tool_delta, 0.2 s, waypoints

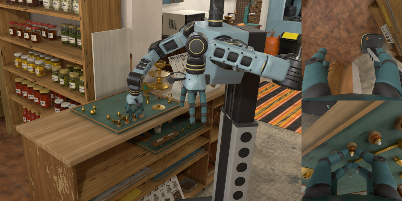R -84 712 1585, -6 97 21, -96 0 -29, 10, tips 19 -13 129, 19 14 130, -19 5 128, -19 -4 128. L 142 416 954, 0 100 0, -16 0 99, 112, tips 19 66 131, 19 -66 131, -19 -66 131, -19 66 131. Base. Camera 751, 1 37 93, 100 -1 0

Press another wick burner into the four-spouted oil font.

R499501498500500500490t500525486i500460471m500469475r500531475 L500500500500500500500 B500500500
